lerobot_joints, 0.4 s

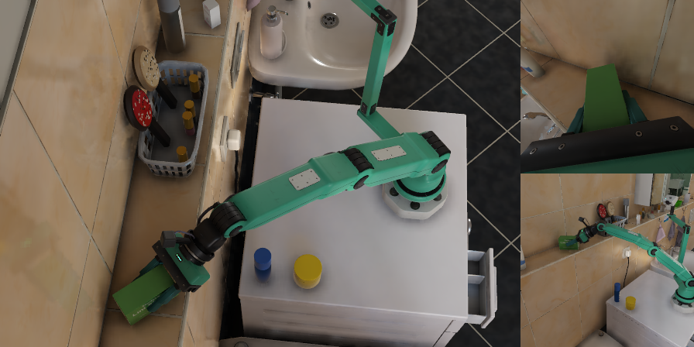R joints 4 46 24 48 0, 763 -54 481, 88 -6 -47, -7 -100 0, 49. Camera 880 459 1969, -27 -35 -90, -78 63 -1
{"j1.pos": 4.1, "j2.pos": 45.6, "j3.pos": 23.9, "j4.pos": 48.2, "j5.pos": -0.2, "grip.pos": 45}

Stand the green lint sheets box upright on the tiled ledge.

{"j1.pos": 4.1, "j2.pos": 45.9, "j3.pos": 23.5, "j4.pos": 48.4, "j5.pos": -0.2, "grip.pos": 58}
